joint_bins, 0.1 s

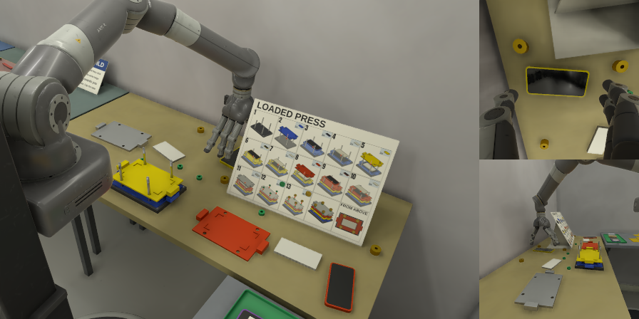R joints -18 74 -51 76 40 70 129, 697 -130 63, -2 1 -100, -98 21 2, 152, tips 0 -90 176, 30 89 178, 0 89 178, -30 122 159. Torso joints 856. Base. Camera -333 -577 794, 75 31 -58, 43 -90 7

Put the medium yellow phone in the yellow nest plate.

129 129 128 127 129 128 130 255 128 128 128 128 128 128 128 128 128 128 128 128 128 128 128 128
